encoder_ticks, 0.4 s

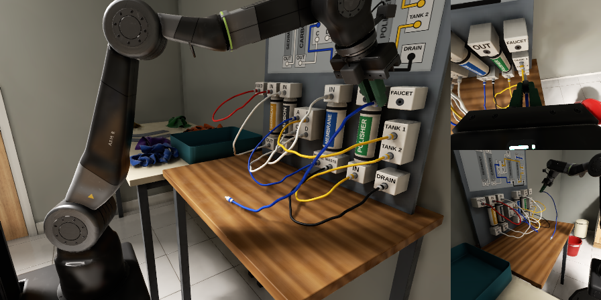R joints 27 30 44 16 71 -25, 647 -308 1115, 63 -3 -78, -5 -100 0, 12. Torso joints 273. Base. Camera 90 -628 1171, 47 83 -29, 87 -50 -1
2358,2386,2544,2229,2857,1768,12,273,0,0,2048

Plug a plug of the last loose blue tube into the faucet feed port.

2326,2481,2407,2229,2893,1777,0,273,0,0,2048
